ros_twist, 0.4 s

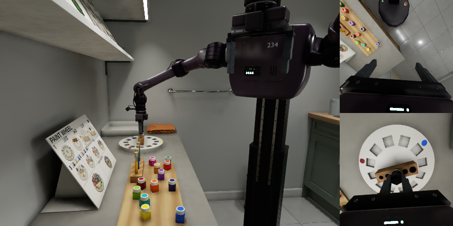R 78 -743 102, 1 0 -100, -83 -56 -1, 26. L 490 82 486, 0 0 -100, 0 100 0, 110. Base. Camera 999 236 470, -77 -61 -18, -63 78 1

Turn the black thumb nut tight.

right_twist: {linear: {x: -0.001, y: -0.001, z: -0.001}, angular: {x: 0.00, y: 0.00, z: -1.71}}
right_gripper: {position: 0.000}
left_twist: {linear: {x: 0.000, y: 0.000, z: 0.000}, angular: {x: 0.00, y: 0.00, z: 0.00}}
left_gripper: {position: 0.110}
cmd_vel: {linear: {x: 0.000, y: 0.000}, angular: {z: 0.000}}
